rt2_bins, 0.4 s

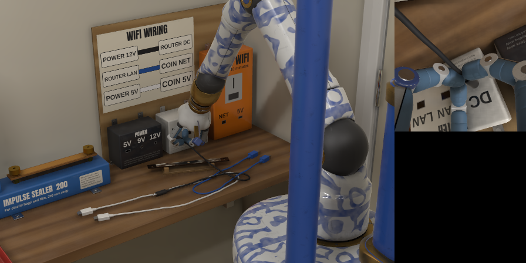R 637 68 45, 51 9 -85, 62 65 44, 3, tips 0 -3 133, 15 2 132, -9 3 131. Base. Camera -833 681 790, 83 -37 -41, -41 -91 -2

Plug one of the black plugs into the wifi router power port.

0 123 128 128 128 128 128 255 128 128 128 128 128 128 128 128 128 128 128 128
